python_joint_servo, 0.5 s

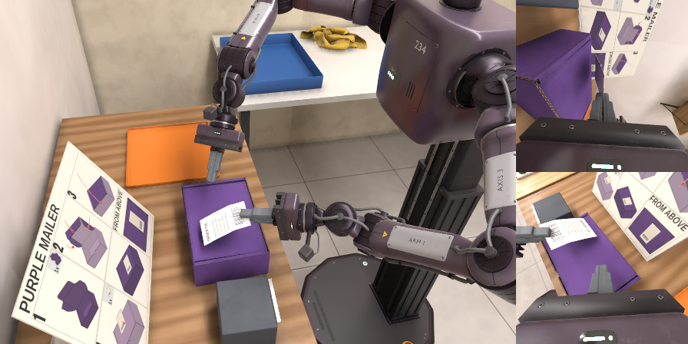R joints 92 39 -109 97 -32 1 -93, 571 -23 145, 31 56 -77, 87 -49 0, 0. L joints 55 59 -113 117 49 -23 -32, 514 117 143, 89 -42 -19, 20 0 98, 0. Torso joints 814. Base. Camera 654 729 816, -19 -73 -65, -97 23 3
right.servo_j([1.598, 0.681, -1.908, 1.692, -0.553, 0.019, -1.623])
right.gripper.move(0.000)
left.servo_j([0.960, 1.031, -1.971, 2.035, 0.852, -0.395, -0.553])
left.gripper.move(0.000)
torso.move(0.814)
base.move(0.000, 0.000, 0.000)

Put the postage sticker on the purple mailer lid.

right.servo_j([1.599, 0.681, -1.907, 1.694, -0.554, 0.018, -1.622])
right.gripper.move(0.004)
left.servo_j([0.923, 0.841, -1.939, 1.978, 0.907, -0.514, -0.629])
left.gripper.move(0.003)
base.move(0.000, 0.000, -0.001)
